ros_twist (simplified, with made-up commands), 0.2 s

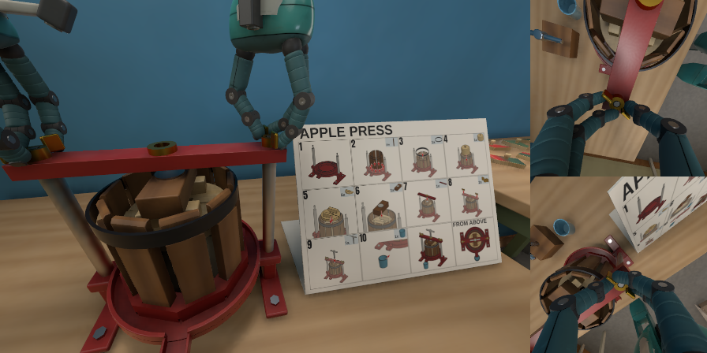R 445 -4 281, 0 0 -100, -46 -89 0, 9, tips 0 -15 143, 12 0 140, -12 24 148. L 391 253 279, -1 1 -100, -92 -38 0, 14, tips 0 16 145, 12 -24 147, -12 -6 143. Base. Head 0 28. Camera 200 1 344, 88 0 -47, 0 -100 0

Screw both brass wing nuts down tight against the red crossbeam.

right_twist: {linear: {x: 0.001, y: -0.002, z: -0.001}, angular: {x: 0.00, y: 0.00, z: 0.00}}
right_gripper: {position: 0.034}
right_thumb: {thumb_x: 0.000, thumb_y: -0.072, thumb_z: 0.008}
right_index: {index_x: 0.000, index_y: 0.093, index_z: 0.016}
right_middle: {middle_x: 0.000, middle_y: 0.048, middle_z: -0.005}
left_twist: {linear: {x: -0.001, y: -0.003, z: 0.003}, angular: {x: 0.00, y: 0.00, z: 0.00}}
left_gripper: {position: 0.037}
left_thumb: {thumb_x: 0.000, thumb_y: 0.062, thumb_z: 0.000}
left_index: {index_x: 0.000, index_y: -0.052, index_z: -0.004}
left_middle: {middle_x: 0.000, middle_y: -0.089, middle_z: 0.008}
cmd_vel: {linear: {x: 0.000, y: 0.000}, angular: {z: 0.00}}
head: {pan: 0.00, tilt: 0.00}
